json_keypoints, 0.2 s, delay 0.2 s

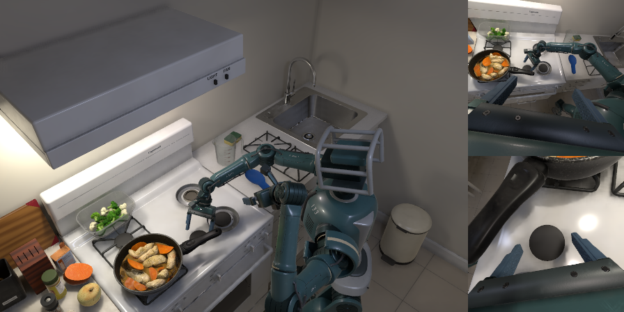R 596 38 952, 7 53 -85, 99 -12 0, 97. L 300 176 1392, 49 -55 -68, -74 -67 0, 110. Base. Camera 168 1015 2270, 20 -74 -65, -97 -24 -1
{"right": {"points": [588.0, -25.8, 1053.5, 537.8, 44.9, 952.0, 654.2, 30.7, 952.3]}, "left": {"points": [241.1, 241.7, 1473.7, 251.3, 132.8, 1392.0, 348.1, 219.6, 1391.9]}, "base": [0.0, 0.0, 0.000]}

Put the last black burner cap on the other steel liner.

{"right": {"points": [588.4, -14.4, 1027.7, 538.5, 56.4, 926.0, 654.8, 42.1, 926.5]}, "left": {"points": [241.3, 241.4, 1473.8, 251.5, 132.5, 1392.1, 348.3, 219.3, 1392.0]}, "base": [-0.2, 0.0, 0.000]}
